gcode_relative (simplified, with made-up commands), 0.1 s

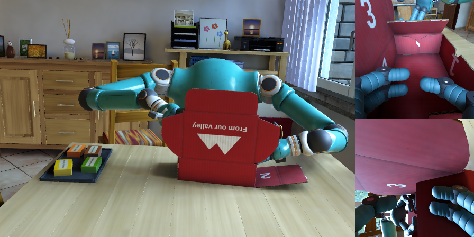R 588 -36 135, 60 73 -32, 1 -41 -91, 42, tips 0 -31 129, 12 29 130, -12 26 130. L 556 111 71, 1 -96 -28, -100 1 -9, 13, tips 0 15 129, 12 -15 131, -12 -16 131. Base. Camera 1553 61 422, -96 -14 -24, -15 99 3

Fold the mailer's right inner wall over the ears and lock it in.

T1 G91 G1 X-0.7 Y-9.1 Z-3.1 A-0.5 B0.1 C0.1 S42.9
T1 M100 (middle) 0.0 1.0 0.4
T2 G91 G1 X0.0 Y0.0 Z0.0 A0.0 B0.0 C0.0 S12.3
